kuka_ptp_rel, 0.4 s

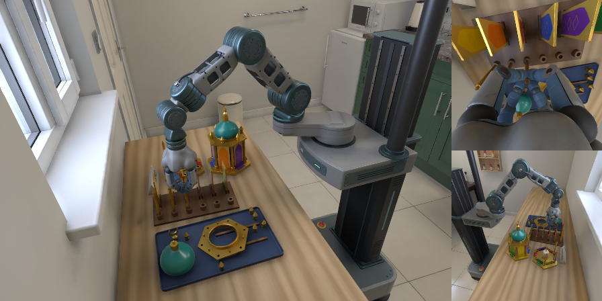R joints 25 -38 34 93 0 53 -110, 626 33 124, 0 0 -100, -55 83 0, 3, tips 0 -11 156, 12 0 157, 0 11 157, -10 0 157. Torso joints 583. Base. Camera 665 800 730, -20 -82 -54, -96 28 -7

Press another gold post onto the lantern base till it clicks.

PTP_REL {A1 -0.38, A2 0.48, A3 -2.74, A4 -1.18, A5 -0.01, A6 3.93, A7 -0.10}
GRIP(0.0)
